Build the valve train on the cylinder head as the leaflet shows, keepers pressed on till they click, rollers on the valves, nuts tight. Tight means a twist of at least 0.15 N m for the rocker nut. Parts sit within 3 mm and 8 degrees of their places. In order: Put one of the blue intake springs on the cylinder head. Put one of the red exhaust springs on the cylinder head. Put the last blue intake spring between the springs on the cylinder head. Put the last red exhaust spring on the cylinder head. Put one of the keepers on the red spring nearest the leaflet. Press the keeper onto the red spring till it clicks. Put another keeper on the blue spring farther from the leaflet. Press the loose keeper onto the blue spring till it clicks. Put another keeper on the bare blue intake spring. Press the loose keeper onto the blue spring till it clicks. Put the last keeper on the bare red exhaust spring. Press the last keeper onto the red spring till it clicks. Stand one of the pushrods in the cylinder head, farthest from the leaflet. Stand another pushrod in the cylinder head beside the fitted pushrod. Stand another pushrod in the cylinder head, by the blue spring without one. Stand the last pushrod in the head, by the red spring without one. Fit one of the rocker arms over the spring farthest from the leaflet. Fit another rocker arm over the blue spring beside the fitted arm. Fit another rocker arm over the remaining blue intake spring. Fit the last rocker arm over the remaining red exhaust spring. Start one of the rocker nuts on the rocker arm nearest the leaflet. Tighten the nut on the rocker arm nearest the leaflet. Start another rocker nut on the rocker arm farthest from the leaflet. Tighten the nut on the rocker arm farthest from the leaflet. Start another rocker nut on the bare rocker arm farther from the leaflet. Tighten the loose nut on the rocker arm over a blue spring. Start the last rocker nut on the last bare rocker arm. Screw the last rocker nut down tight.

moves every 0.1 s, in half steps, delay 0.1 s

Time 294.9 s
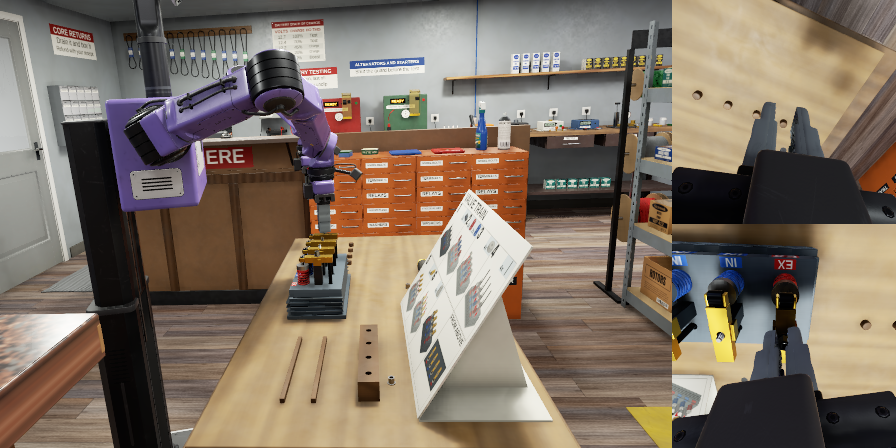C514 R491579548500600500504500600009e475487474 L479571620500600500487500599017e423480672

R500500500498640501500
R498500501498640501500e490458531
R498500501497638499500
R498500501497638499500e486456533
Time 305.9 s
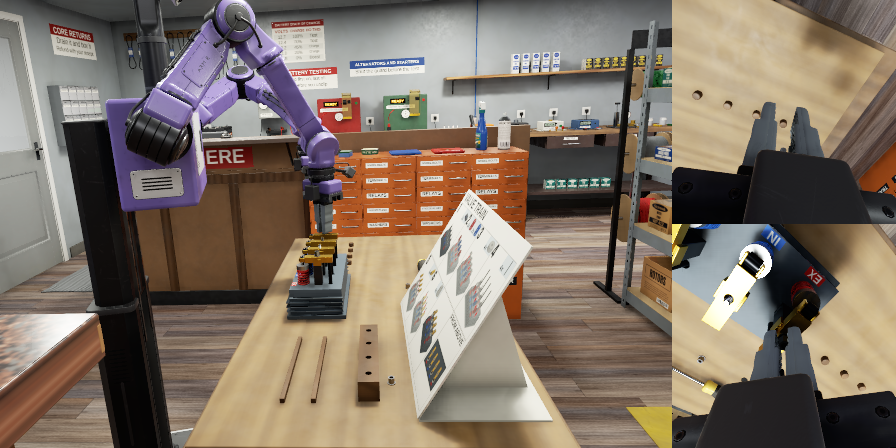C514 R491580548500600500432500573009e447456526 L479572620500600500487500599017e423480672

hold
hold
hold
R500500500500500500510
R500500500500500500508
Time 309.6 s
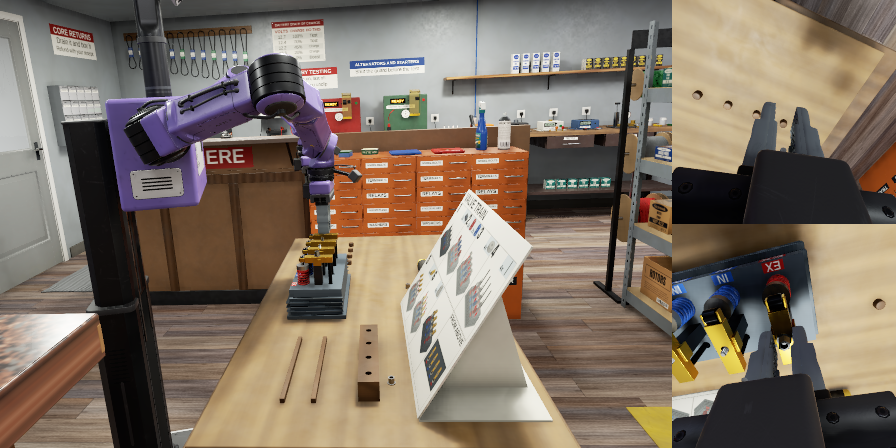C514 R491579548500600499490501599017e476493472 L479571620500600500487500599017e423480672

R500502500501358502500
R500500500501358502500e503538486
R500500500500382500500
R500500500502426499500
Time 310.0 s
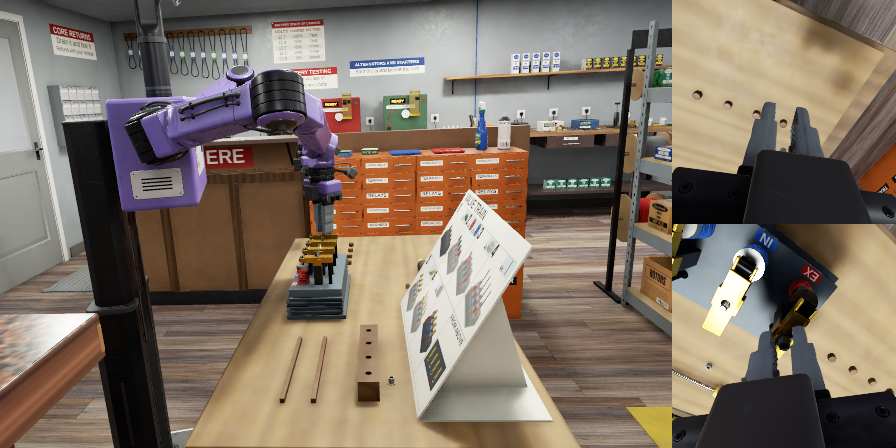C514 R491580548500600500421500562017e477499469 L479571620500600500487500599017e423480672

R500500500
hold
R500500500500498500483
R500500500
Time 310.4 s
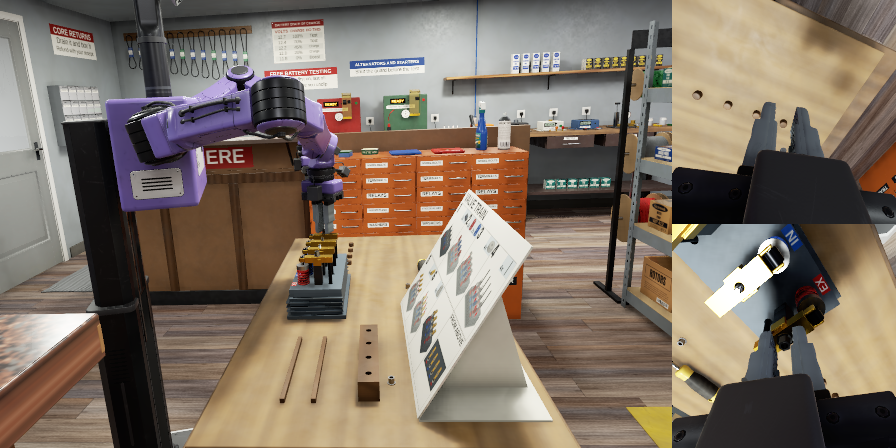C514 R491580548500600500413500550011e477500469 L479571620500600500487500599017e423480672

hold
hold
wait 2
R500500500500544500500
R500500500500590500500e500480510
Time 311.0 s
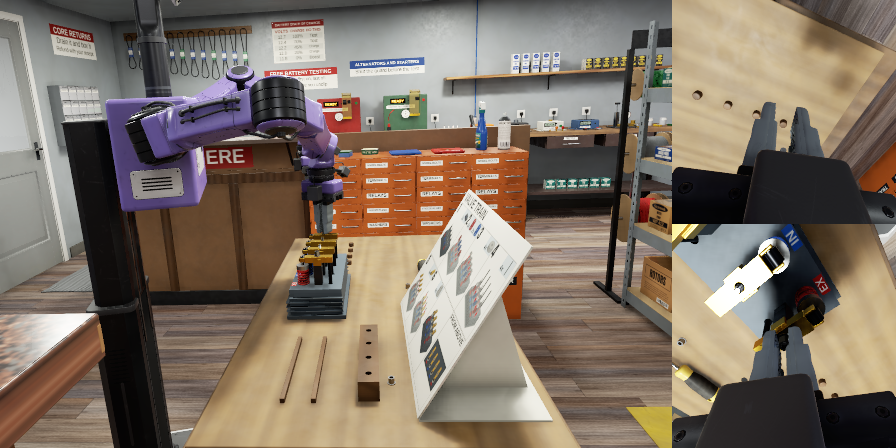C514 R491580548500600500415500553010e477500469 L479571620500600500487500599017e423480672

R500500500500626500500
R500500500500636500500e497466509
R500500500500638500500
R500500500500638500500e497466517
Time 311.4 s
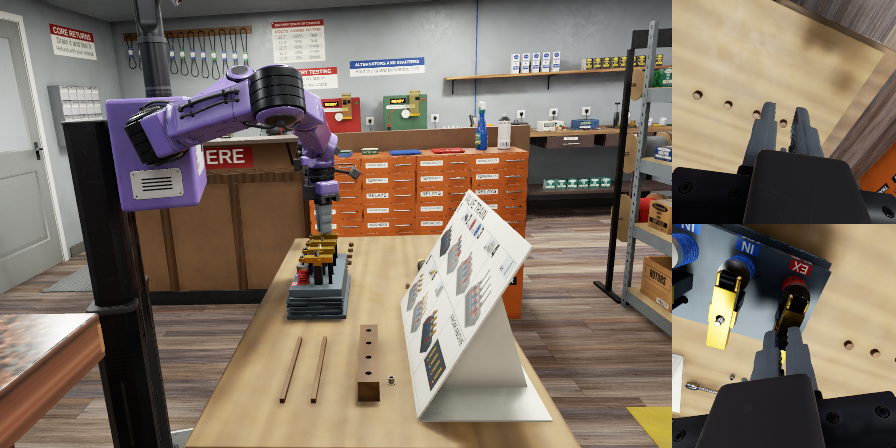C514 R491580548500600500474500596009e476494471 L479571620500600500487500599017e423480672

R500500500500638500500
R500500500500638500500e495464518
R500500500498638501500
R500500500498640501500e493462522
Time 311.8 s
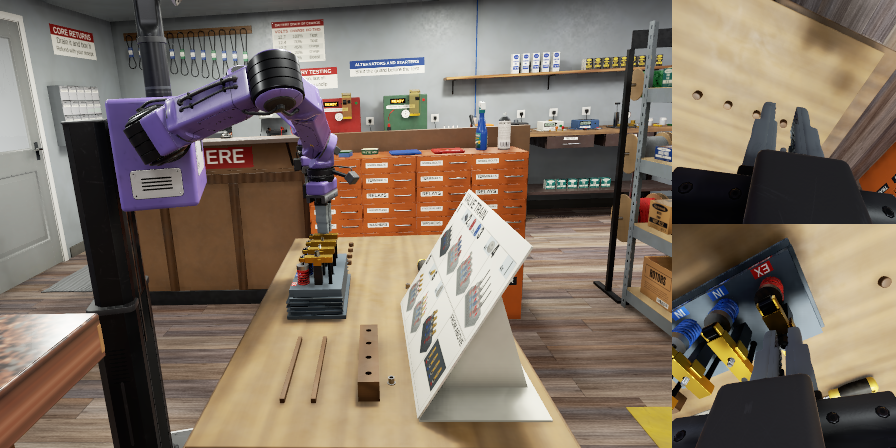C514 R491580548500600500551500586009e476488474 L479571620500600500487500599017e423480672

R500500500498640501500
R500500500500640500500
R500500500500638500500e489456530
R500500500500638500500
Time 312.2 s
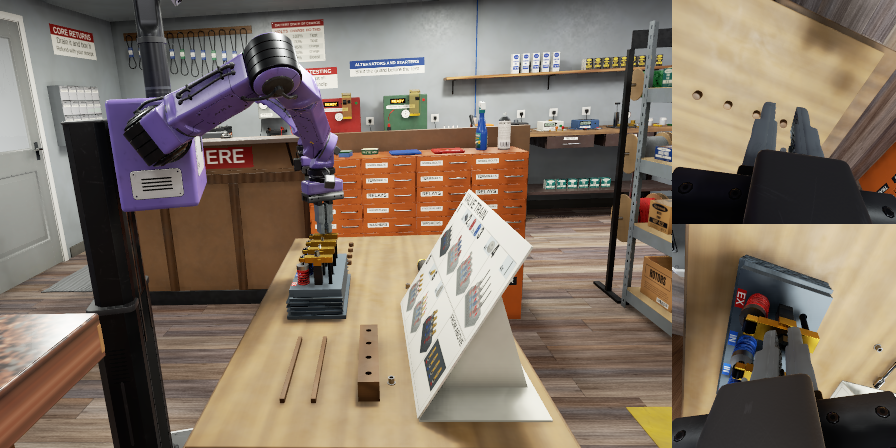C514 R491580548500600500597500523009e474481478 L479571620500600500487500599017e423480672

R500500500500638500500e485456535
R500500500500640500500
R500500500500640500500e480454542
R500500500498638501500
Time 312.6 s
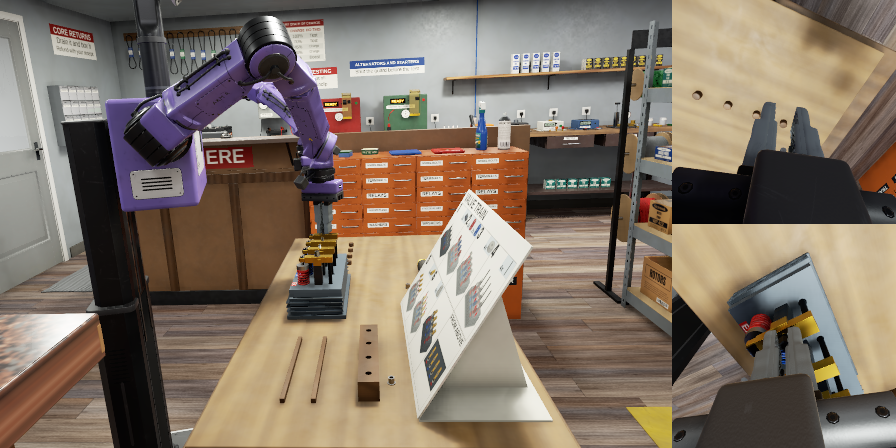C514 R491580548500600500584500446009e471473485 L479571620500600500487500599017e423480672

R500500500498638501500e476456550
R500500500500638500500
R500500500500640500500e471458556
R500500500500638500500
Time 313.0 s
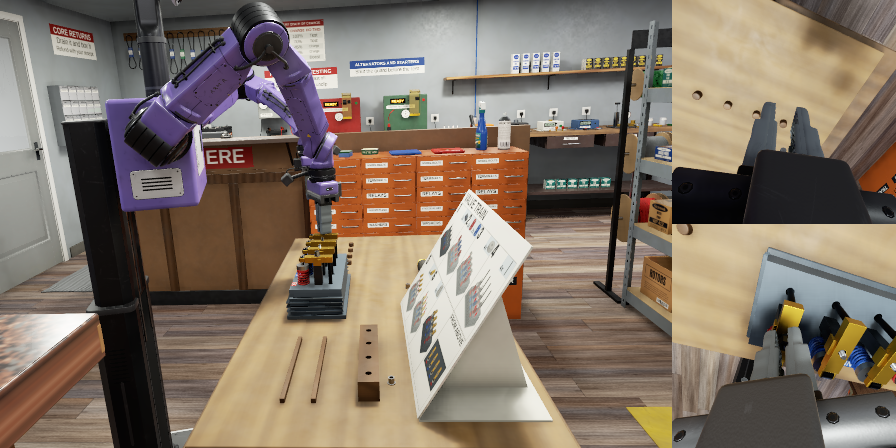C514 R491580548500600500520500402009e467465493 L479571620500600500487500599017e423480672

R500500500500638500500
R500500500500638500500e465468562
R500500500499638498500
R500500500497638499500
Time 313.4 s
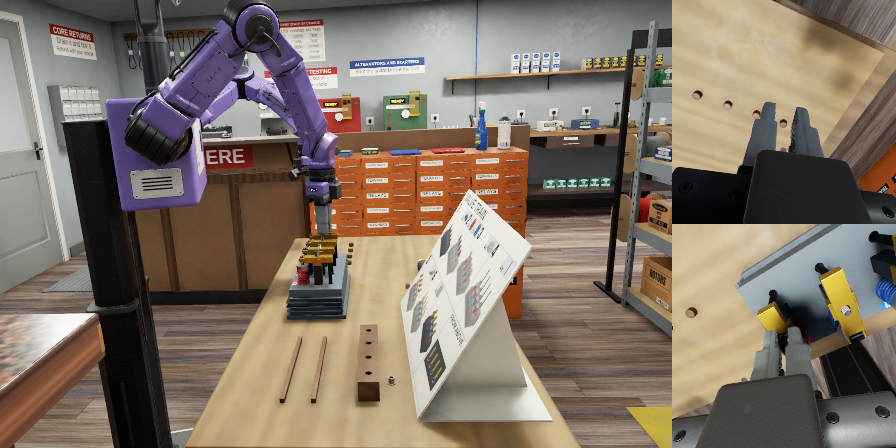C514 R491580548500600501444500417009e461460504 L479572620500600500487500599017e423480672

R500500500497638499500e463480564
R500500500500638500500
R500500500499638498500
R500500500499638498500
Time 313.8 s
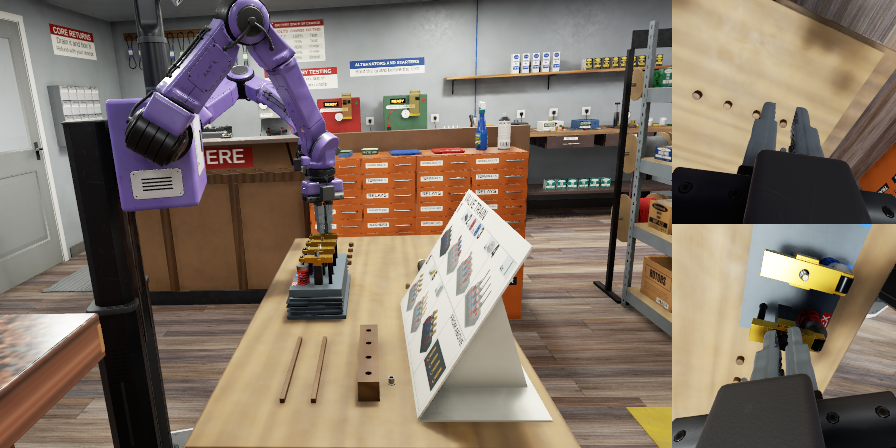C514 R491580548500600500404500473009e457457511 L479572620500600500487500599017e423480672

R500500500499638498500e463494559
R500500500499630498500
R500500500500594500500
R500500500500552500500
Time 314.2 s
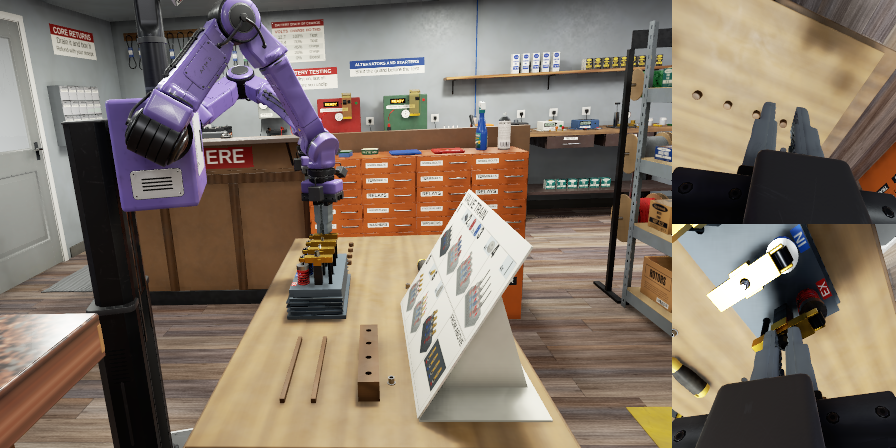C514 R491580548500600500416500554009e450456523 L479572620500600500487500599017e423480672

hold
hold
hold
R500500500500498500510
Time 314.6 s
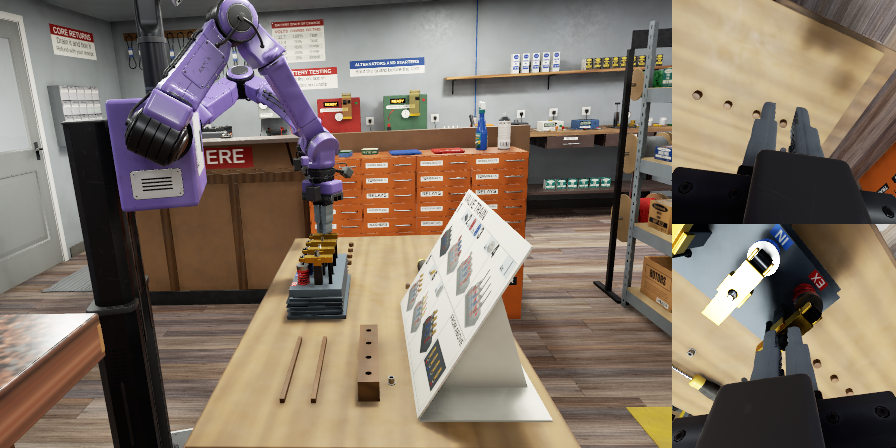C514 R491580548500600500420500561009e449456523 L479571620500600500487500599017e423480672

R500500500500498500508
R500500500500492500500
R500498500500458500500
R500498500500416500500
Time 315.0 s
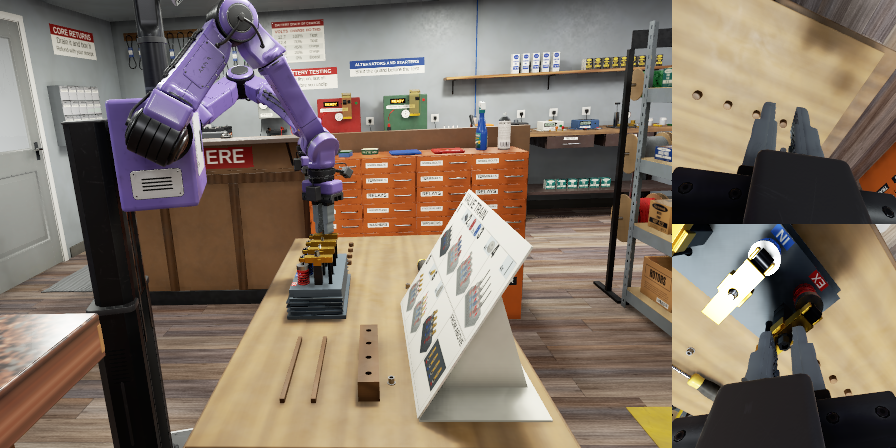C514 R491580548500600500417500555017e449456523 L479571620500600500487500599017e423480672

R500500500500382500500e531502453
R500500500500370500500
R500500500500366500500
R502500499500366500500e535510442
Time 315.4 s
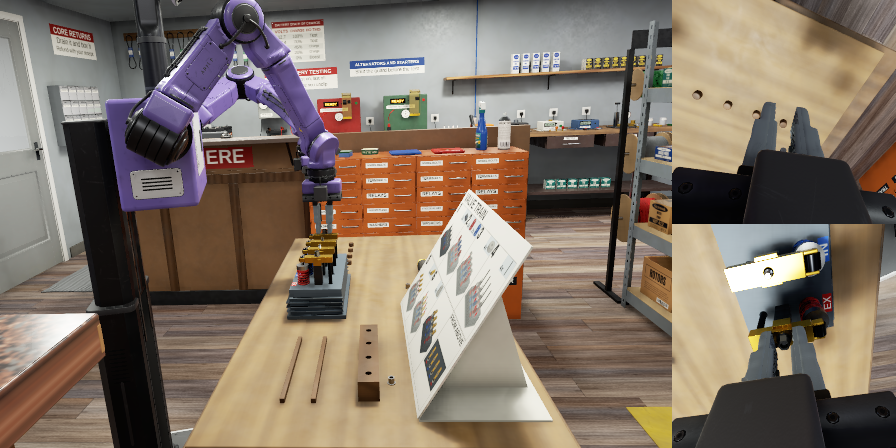C514 R491580548500600500400500498017e453456517 L479571620500600500487500599017e423480672

R499500498500366500500
R500500500500366500500e537518436
R499500498500366500500
R500500500500366500500
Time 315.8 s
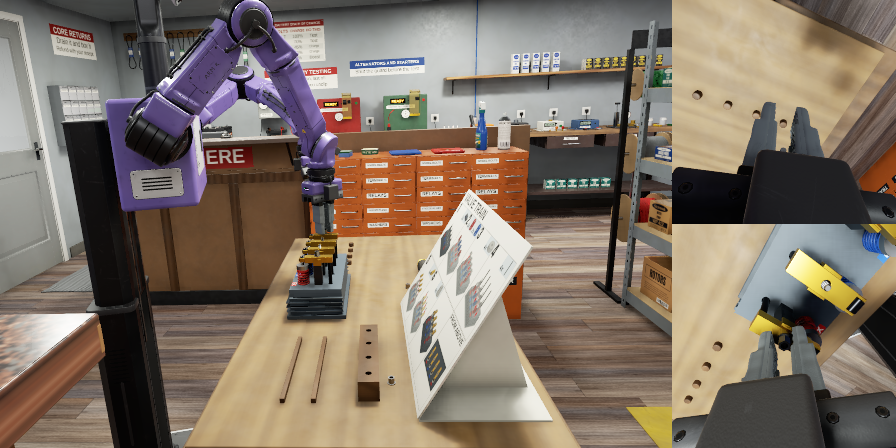C514 R490580548500600500430500428017e459458508 L479572620500600500487500599017e423480672

R500500500500368500500e537532436
R500500500500368500500
R500500500500368500500
R500500500500366500500e532542440
